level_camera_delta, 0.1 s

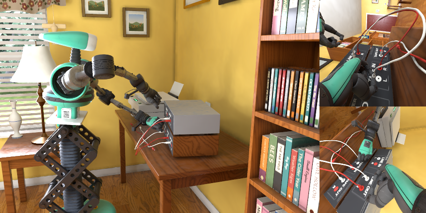R -2 362 1564, 66 73 -17, 2 21 98, 11, tips 17 28 106, 18 65 107, 6 44 74, -10 40 66, -22 39 60. L 23 541 1689, 80 56 -20, -10 47 88, 1, tips 18 -34 106, 18 -57 108, 7 -45 64, -10 -43 57, -22 -42 52. Base. Camera 1380, 0 22 98, 100 0 0

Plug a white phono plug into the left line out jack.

R500500500500500500501t500500500i500501500m500500501r500500500l500500501 L499505496499501503499t500496498i500504498m500500500r500500500l500500500
